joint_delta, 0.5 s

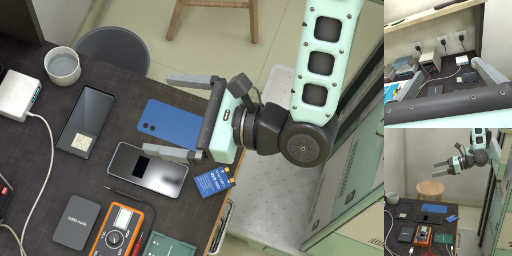R joints -65 37 26 113 85 -82 148, 466 361 302, 94 9 -33, 8 -100 -4, 110. Torso joints 681. Camera 354 689 1161, 7 -35 -93, -94 -35 6

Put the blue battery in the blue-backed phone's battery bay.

R500518541655392601580460
